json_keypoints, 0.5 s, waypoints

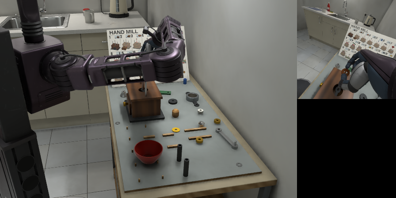R 429 -121 248, -36 24 -90, 55 83 0, 9, tips 15 23 91, 15 53 92, 5 37 56, -8 35 50, -18 34 45. Base. Camera -354 -936 656, 63 63 -46, 70 -71 0
{"arm": {"points": [471.6, -149.8, 356.1, 420.9, -133.5, 247.6, 437.0, -109.3, 247.7], "thumb": [15.0, 23.3, 90.8], "index": [15.2, 52.5, 92.0], "middle": [5.3, 37.4, 56.5], "ring": [-8.1, 35.1, 49.8], "little": [-17.7, 33.6, 45.3]}, "base": [0.0, 0.0, 0.000]}

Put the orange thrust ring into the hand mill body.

{"arm": {"points": [480.0, -158.3, 339.6, 420.6, -133.2, 237.6, 434.5, -112.3, 237.7], "thumb": [14.8, 25.7, 89.2], "index": [15.9, 48.3, 90.0], "middle": [5.3, 37.3, 56.0], "ring": [-8.2, 35.1, 49.2], "little": [-17.4, 34.1, 44.9]}, "base": [0.1, -0.1, 0.000]}
